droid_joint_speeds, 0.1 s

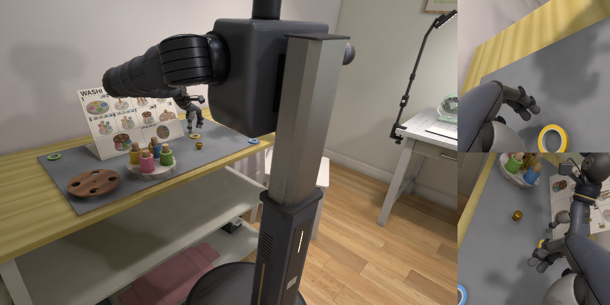R joints 56 82 -69 116 110 -55 -53, 403 -291 169, 0 0 -100, 25 97 0, 59, tips 15 10 125, 24 84 125, 7 84 125, -10 40 66, -22 39 60. L joints 72 12 -98 78 70 -38 7, 532 -102 58, 0 0 -100, -43 91 1, 58, tips 15 -10 124, 24 -83 125, 7 -83 125, -10 -40 66, -21 -39 59. Torso joints 764. Base. Camera -491 569 550, 67 -59 -45, -64 -77 4

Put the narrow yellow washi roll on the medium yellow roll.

[-0.02, 0.01, -0.01, -0.02, 0.01, 0.02, -0.05, 0.38, 0.000, 0.000, 0.000, 0.000, 0.000, 0.000, 0.000, 0.000, 0.000, 0.000, 0.000, 0.000, 0.000, 0.000, 0.000, 0.00, 0.00, 0.00, 0.00, -0.01, 0.00, 0.01, 0.39, 0.000, 0.000, 0.000, 0.000, 0.000, 0.000, 0.000, 0.000, 0.000, 0.000, 0.000, 0.000, 0.000, 0.000, 0.000, 0.000, 0.000, 0.000, 0.00]
